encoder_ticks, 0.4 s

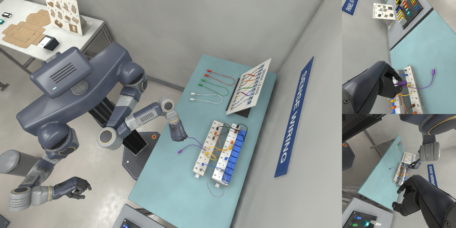R joints 106 57 -50 122 121 -106 -89, 281 -303 347, 56 10 -82, -18 98 0, 14, tips 15 26 124, 15 68 125, 6 43 74, -10 40 66, -22 39 59. L joints -59 86 90 133 -51 -92 -128, 389 212 257, 19 34 -92, -67 73 13, 0, tips 8 -37 124, 16 -59 126, 6 -45 63, -10 -43 55, -22 -42 51. Torso joints 734. Base. Camera 664 17 1222, -39 23 -89, 69 71 -12
3256,2696,1475,3438,3420,838,1036,14,15,26,124,15,68,125,6,43,74,-10,40,66,-22,39,59,1373,3024,3075,3559,1468,997,596,0,8,-37,124,16,-59,126,6,-45,63,-10,-43,55,-22,-42,51,734,0,0,2048

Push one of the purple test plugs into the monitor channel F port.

3254,2696,1475,3438,3419,839,1037,14,15,26,124,15,68,125,6,43,74,-10,40,66,-21,39,59,1489,2964,3203,3545,1697,928,406,0,10,-49,120,18,-45,121,6,-45,63,-11,-43,56,-22,-42,51,734,0,0,2048
